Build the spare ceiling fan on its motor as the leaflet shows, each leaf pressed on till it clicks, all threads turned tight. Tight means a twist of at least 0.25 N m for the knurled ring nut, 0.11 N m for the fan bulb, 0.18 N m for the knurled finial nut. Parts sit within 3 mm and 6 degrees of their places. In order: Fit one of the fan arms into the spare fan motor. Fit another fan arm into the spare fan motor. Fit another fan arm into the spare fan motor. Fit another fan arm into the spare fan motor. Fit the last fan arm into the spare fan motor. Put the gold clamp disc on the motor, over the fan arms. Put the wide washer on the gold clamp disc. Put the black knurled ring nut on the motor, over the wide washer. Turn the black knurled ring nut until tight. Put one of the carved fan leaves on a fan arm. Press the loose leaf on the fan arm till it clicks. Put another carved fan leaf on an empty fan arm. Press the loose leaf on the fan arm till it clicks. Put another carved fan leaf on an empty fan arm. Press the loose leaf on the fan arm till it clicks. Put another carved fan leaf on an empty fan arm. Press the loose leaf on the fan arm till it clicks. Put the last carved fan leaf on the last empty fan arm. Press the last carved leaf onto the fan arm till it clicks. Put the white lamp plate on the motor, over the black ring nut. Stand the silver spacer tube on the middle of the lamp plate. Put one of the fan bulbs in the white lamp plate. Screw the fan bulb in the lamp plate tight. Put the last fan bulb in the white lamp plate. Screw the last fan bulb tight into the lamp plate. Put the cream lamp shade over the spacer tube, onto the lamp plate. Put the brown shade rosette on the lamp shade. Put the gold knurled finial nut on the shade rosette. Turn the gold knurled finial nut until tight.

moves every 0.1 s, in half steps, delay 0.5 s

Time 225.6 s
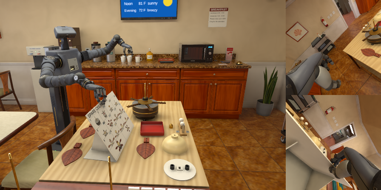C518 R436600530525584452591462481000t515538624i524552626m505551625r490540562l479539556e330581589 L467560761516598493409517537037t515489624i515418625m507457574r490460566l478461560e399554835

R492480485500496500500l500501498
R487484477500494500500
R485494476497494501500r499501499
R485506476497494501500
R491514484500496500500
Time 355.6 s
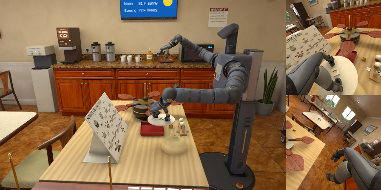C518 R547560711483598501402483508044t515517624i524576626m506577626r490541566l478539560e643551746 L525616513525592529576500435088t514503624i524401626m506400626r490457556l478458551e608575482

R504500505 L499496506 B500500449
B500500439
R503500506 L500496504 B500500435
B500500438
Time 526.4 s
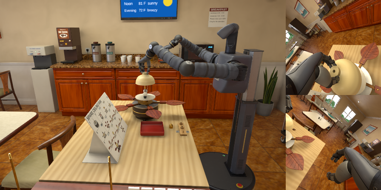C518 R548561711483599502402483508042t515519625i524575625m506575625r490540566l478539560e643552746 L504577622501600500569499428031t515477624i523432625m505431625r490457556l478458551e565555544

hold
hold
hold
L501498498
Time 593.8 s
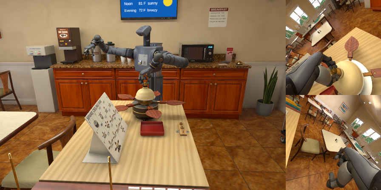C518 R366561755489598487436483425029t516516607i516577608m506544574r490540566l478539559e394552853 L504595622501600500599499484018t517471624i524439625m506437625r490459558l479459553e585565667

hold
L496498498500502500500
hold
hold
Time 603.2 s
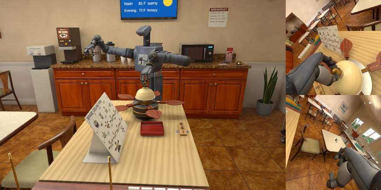C518 R366561755489598487436483425029t516516607i516577608m506544574r490540566l478539559e394552853 L503595622501600501561498579018t517470624i524438625m506437625r490460563l479460557e592562670

L497500496500612500500
L497500496502612501500
L497500496502598501500t498477492r500499498l500499498
L496500498500578500500
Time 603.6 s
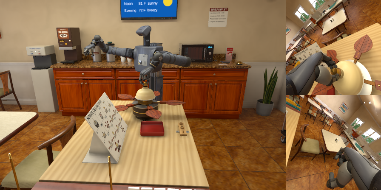C518 R366561755489598487436483425029t516516607i516577608m506544574r490540566l478539559e394552853 L503595622501600500598499521018t517471625i524439625m507437625r490460560l479460554e590563669

L496500500500548500500
Lt497477492r499498499
L496498500501504498500
hold
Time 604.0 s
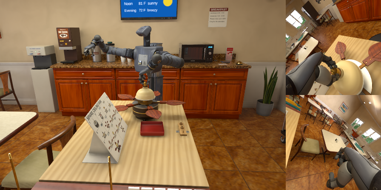C518 R366561755489598487436483425029t516516607i516577608m506544574r490540566l478539559e394552852 L504595622501600500583499444018t517470624i524438625m507437625r490459558l478459552e572564662

Lt497479493i499510497m499511496
Lt499490498i499504499m500505499
L494498499t500501500i500499500m500499500
L494496499500482500500t500501500i499498500m500498500
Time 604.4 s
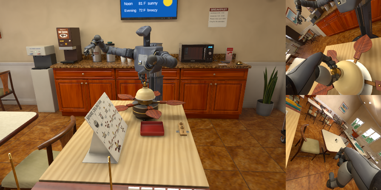C518 R366561755489598487436483425029t516516607i516577608m506544574r490540566l478539559e394552852 L504596622500600500556500417018t517470624i524438625m507437625r490458556l478458551e560563660

L496496498500456500500t500502500i500497500m500497500
L498498499500428500500t499502500i500496500m500496500e579502513
L500498500500404500500t498505499i500492499m500494499r500501502l500501501
L502498501499392502500t498505499i500493500r500502506l501502505
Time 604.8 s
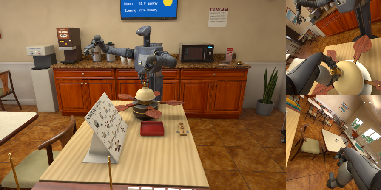C518 R366561755489598487436483425029t516516607i516577608m506544574r490540566l478539559e394552852 L504595622500600500556500417020t517472625i524438625m507436626r490457555l478458551e560562660

L502500501499388502500t498503499i500496500m500497500r500501504l500502504
L500498500499394502500t499500500r501503504l501501505
L499500502499402502500r501502504l501501504
L499500502499406502500l501501504
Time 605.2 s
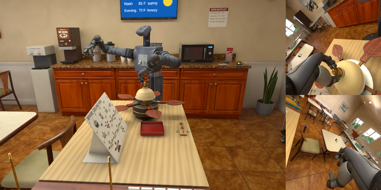C518 R366561755489599487436483425029t516516607i516577608m506544574r490540566l478539559e394552853 L503595621501600500584499445028t517475625i524434625m506432626r490457556l478458551e569563661

L500500500499406502500r500500502l500500502
L501498498499406502500r499499501l500500501e499492497
L500500500500402500500r499499501
L498500499500396500500r500499501
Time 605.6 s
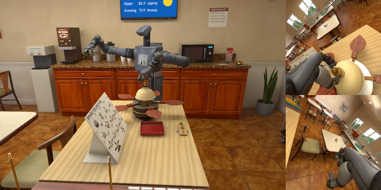C518 R366561755489598487436483425029t516516607i516577608m506544574r490540566l478539559e394552853 L503595621501600500597499522036t515479624i524428625m506428625r490460562l478460556e588563668

L498500499500392500500r500500501e437496469
L500500500500390500500r500500501
L500500500501404498500
L500500500501426498500e433496478
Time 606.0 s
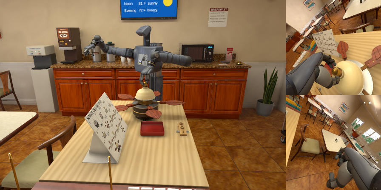C518 R366561755489598487436483425029t516516607i516577608m506544574r490540566l478539559e394552853 L504595622500600500560500580035t515478624i524428625m506428625r490460565l479461559e593562670

L502500501501456498500
hold
L502500501501496498500
hold
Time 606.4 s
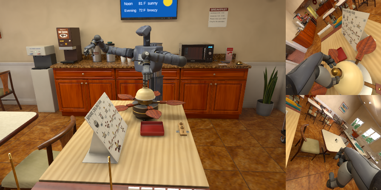C518 R366561755489598487436483425029t516516607i516577608m506544574r490540566l478539559e394552853 L503595621499600500486500599035t515478624i524428625m506428625r490460566l479461559e581561665

Lt500498500i500502500m500503500
L500502500t500495500i500505500m500505500
Lm500505500
L502502501t500496500i500505500m500505500
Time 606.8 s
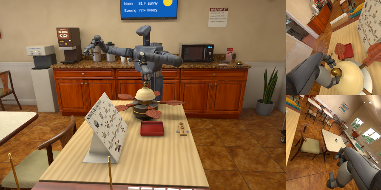C518 R366561755489598487436483425029t516516607i516577608m506544574r490540566l478539559e394551853 L504595621499600500460500591035t515478624i524428625m506428625r490460566l479461559e572561662

L500504500500502500500t500501500i500505500m500505500
L500502500500520500500i500505500m500505500
L500502500500546500500i500505500m500501500
L500500500500576500500t500498500i500501500m500502499
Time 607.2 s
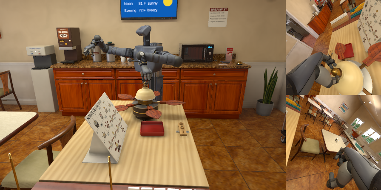C518 R366561755489598487436483425029t516516607i516577608m506544574r490540566l478539559e394551853 L503595621500600500459500591029t515475624i524432625m506432625r490460566l479461559e571561662

L499500502500598500500t501489498i499504499m500505498r500500499l500500499
L499500502500608500500t501481495i498508497m499510496r500500497l501500497
L499500502502608501500t501478493i498510496m499511495
L500498500501602503500r500500497l501499497e545496522
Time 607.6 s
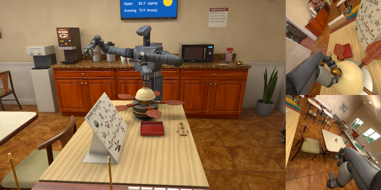C518 R366561755489598487436483425029t516516607i516577608m506544574r490540566l478539559e394551853 L504595621500600500469500595024t515475624i524437626m506437626r490460566l479461559e573561662

L500498500501596503500t500479493i499510496m500512495r500500497
L500498500499594502500i499510497r500500497l500500498
L500498500499594502500t499479493r500500497l500500498
L501498498502594501500
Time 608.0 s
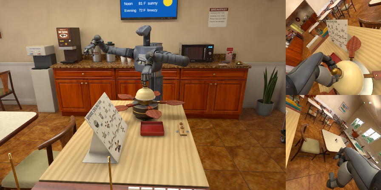C518 R366561755489598487436483425029t516516607i516577608m506544574r490540566l478539559e394551853 L503596622501600500540499592019t516472624i523439625m506438625r490460564l479461557e587562667

L501498498502600501500r500499497l500499498
L498498499502608501500e425500467
L498498499502612501500
L499498497500610500500t498479493r500499499l500499499
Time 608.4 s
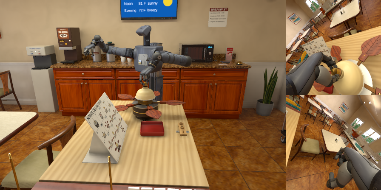C518 R366561755489598487436483425029t516516607i516577608m506544574r490540566l478539559e394551853 L503596622501600500591499542018t517472624i524439625m506438625r490460560l479460555e593562670

L498498499500594500500
L498498499501572498500
L498498499501542498500r499499499
hold
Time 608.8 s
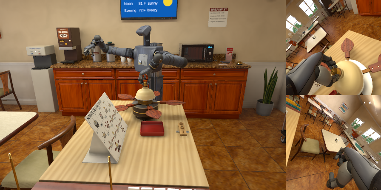C518 R366561755489598487436483425029t516516607i516577608m506544574r490540566l478539559e394552853 L503596622501600500595499468018t517472624i524439625m506438625r490459557l479459552e582563665

hold
Lt498483495i498508497m500510496r500499500
L498496499500496500500t499494499i499503499m500504499
L498494499500476500500t500501500i500499500m500499500r500501500
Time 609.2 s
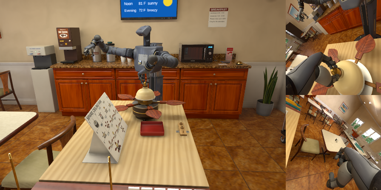C518 R366561755489598487436483425029t516516607i516577608m506544574r490540566l478539559e394552853 L504596622500600500558500419018t517472624i524439625m506438625r490459557l478458551e562562660

L498494499500448500500t500502500i500498500m500498500r500501500
L499496497500418500500t500503500i500497500m500497500e588504518
L501498498500398500500t500503500i500497500m500496500
L502498501502390501500t499505500i500492500m500493500r500501502l500501503
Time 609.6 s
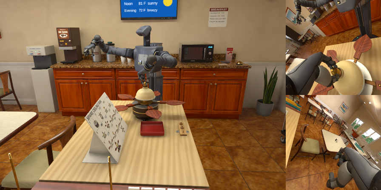C518 R366561755489598487436483425029t516516607i516577608m506544574r490540566l478539559e394552853 L504596622500600500556500417019t517472624i524439625m507438625r490458556l478458551e560562660

L501498503501390503500t499502500i500493500r500501506
L499500502499396502500i499496500r500500505l501503504
L499500502499402502500t499499500r500500503l501502503e550486522
L500500500499406502500r500500502l501501503
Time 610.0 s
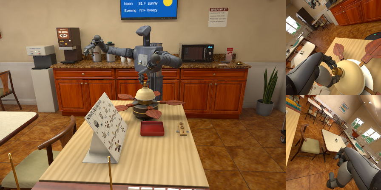C518 R366561755489599487436483425029t516516607i516577608m506544574r490540566l478539559e394552853 L503595621501600499587499451026t517475624i524435625m507435626r490459556l478458551e571563662

L500498500499408502500r500500502
L500500500502406501500r500500502l500500502
L498500499502400501500r500500502
L498500499500394500500r500500502l500500501
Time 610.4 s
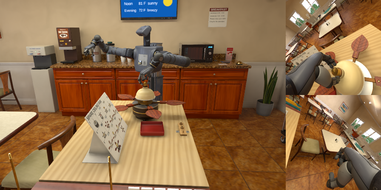C518 R366561755489598487436483425029t516516607i516577608m506544574r490540566l478539559e394552853 L503595622501600500596499527035t516478624i524428625m507429626r490459562l479461555e590563669

L500500500498390499500l500500501e430494470
L500500500501392498500
L500498500501410498500
L500500500501434498500
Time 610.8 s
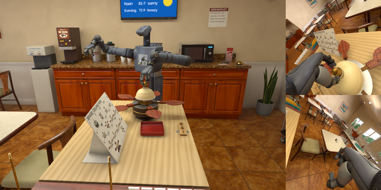C518 R366561755489598487436483425029t516516607i516577608m506544574r490540566l478539559e394552853 L504595622500600501556499583034t515478624i523429625m507428626r490460564l479461558e593561670

L502502501501464498500
hold
hold
hold
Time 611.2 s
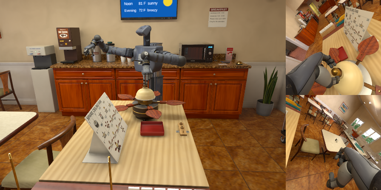C518 R366561755489598487436483425029t516516607i516577608m506544574r490540566l478539559e394551853 L503595621499600500481500598034t515478624i523429625m507428626r490459566l478461559e580560664

Lt500495500i500505500m500506500
L500502500
L500502500t500495500i500505500m500506500
Re500502500 L500502500500504500500t499500500i500505500m500506500e504492502
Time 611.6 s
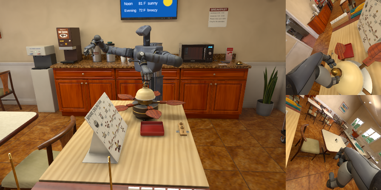C518 R366561755489598487436483425029t516516607i516577608m506544574r490540566l478539559e394551853 L504595621499600500459500591034t515478624i523429625m507428626r490459566l478461559e572561662

L500502500500526500500t500501500i500505500m500506500
L500502500501552498500i500505500m500501499
L500502500500580500500t500497500i500501500m500502499
L499500502502600501500t500489497i499504498m499506497r500500499l501499499
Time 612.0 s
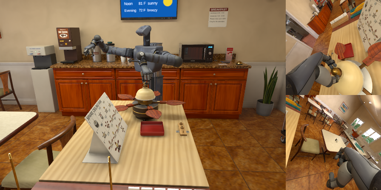C518 R366561755489598487436483425029t516516607i516577608m506544574r490540566l478539559e394551853 L503595622499600500459500591026t515474625i523433625m507434626r490459566l478461559e572561662

L499500502500608500500t501481495i499508497m499510497r500500497l501499498
L499500502499608502500t502477493i498512496m499512495l501499497
L499498502501602503500t501478493r500500497
L499498502501596503500t501478493m500512495r500500497l500500498e519498510
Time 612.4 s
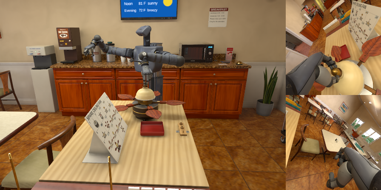C518 R366561755489598487436483425029t516516607i516577608m506544574r490540566l478539559e394552853 L504596621500600500485500599023t515475625i524437626m507437626r490459566l478461559e576560663

L500498500499594502500r500500497l500500498
L500498500499592502500r500500497l500500498
L499498502500594500500
L500500500500600500500t500478493r500499497l500499498
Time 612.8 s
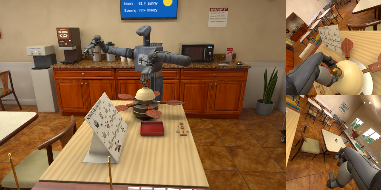C518 R366561755489598487436483425029t516516607i516577608m506544574r490540566l478539559e394552853 L503596622501600500560499580019t516472624i524438625m505438625r490459563l479460557e591562669

L500498500500606500500t499480494i499510497m500510496l500499498e423502466
L500498500500608500500t499478492i498511496m500511495l500499498
L499498502500608500500r500499499
L499498502500592500500t497478493i498512496l500499499
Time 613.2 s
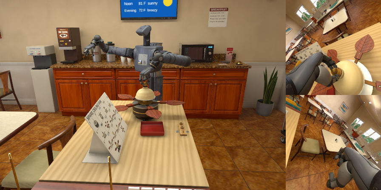C518 R366561755489598487436483425029t516516607i516577608m506544574r490540566l478539559e394551853 L503596622500600500597500523019t516472624i523438625m506439625r490460560l479460554e592562670

L501498503501570498500t495479493r499499499
L501498503499538497500
L502498501499514497500t492479492r500499499
hold
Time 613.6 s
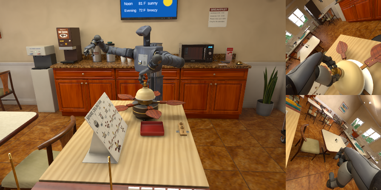C518 R366561755489598487436483425029t516516607i516577608m506544574r490540566l478539559e394552853 L503596622500600500585500448018t518472624i523438625m506439625r490459557l478459552e576563663

Lt490479493i499510497
L500498500
hold
Lt494489497i499505498m500505498
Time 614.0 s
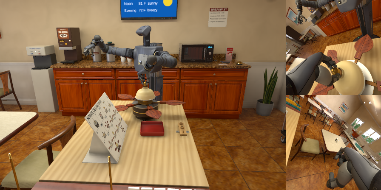C518 R366561755489598487436483425029t516516607i516577608m506544574r490540566l478539559e394552853 L503596622499600500557501418018t521472624i523439625m506440625r490458556l478458551e560562660

Lt501500500i499500500m500501500
Lt500501500i500498500m500499500
Lt500502500i500497500m500497500
Lt499503500i500496500m500496500
